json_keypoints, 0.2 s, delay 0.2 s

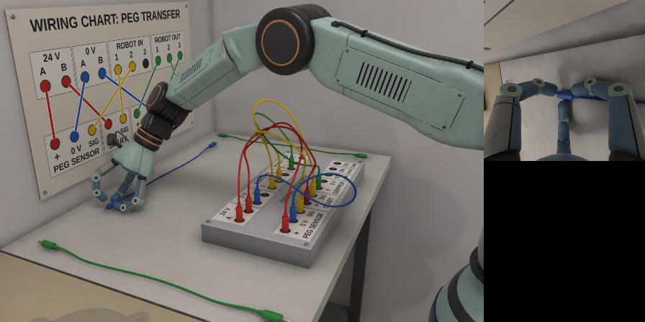R 710 -99 8, 40 41 -82, -57 -59 -58, 25, tips 0 -20 133, 18 10 132, -19 9 132. Base. Camera 139 612 436, 33 -87 -36, -94 -35 -1
{"arm": {"points": [661.3, -148.4, 105.8, 722.7, -85.9, 20.7, 697.1, -112.6, -5.4], "thumb": [0.0, -20.3, 132.8], "index": [18.3, 9.7, 132.3], "middle": [-18.8, 9.1, 132.3]}, "base": [0.0, 0.0, 0.000]}

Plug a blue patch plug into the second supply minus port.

{"arm": {"points": [661.6, -147.9, 102.0, 719.3, -89.3, 13.2, 701.5, -107.8, -5.0], "thumb": [0.0, -15.0, 130.9], "index": [12.0, 7.1, 130.2], "middle": [-11.4, 6.6, 130.1]}}
